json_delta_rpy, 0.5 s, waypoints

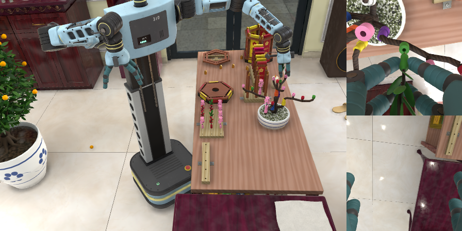R 455 -286 570, 0 0 -100, 47 88 0, 112, tips 19 -66 131, 19 66 131, -19 66 131, -19 -66 131. L 471 572 261, 13 11 -99, -69 73 -1, 4, tips 19 10 130, 19 -11 131, -19 -7 130, -19 3 130. Base. Camera 1416 -566 1197, -69 34 -64, 51 86 -9

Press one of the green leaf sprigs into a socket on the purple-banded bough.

{"right": {"position": {"x": 0.0, "y": 0.2, "z": 0.0}, "ring": {"ring_x": 0.0, "ring_y": 0.1, "ring_z": 0.0}}, "left": {"position": {"x": 0.6, "y": 0.6, "z": -29.3}, "rotation": {"roll": -0.7, "pitch": -0.7, "yaw": 0.0}, "grip": 0.00, "thumb": {"thumb_x": 0.0, "thumb_y": -12.9, "thumb_z": -6.0}, "index": {"index_x": 0.0, "index_y": 20.1, "index_z": -10.3}, "middle": {"middle_x": 0.0, "middle_y": 19.1, "middle_z": -10.9}, "ring": {"ring_x": 0.0, "ring_y": -19.6, "ring_z": -11.8}}}
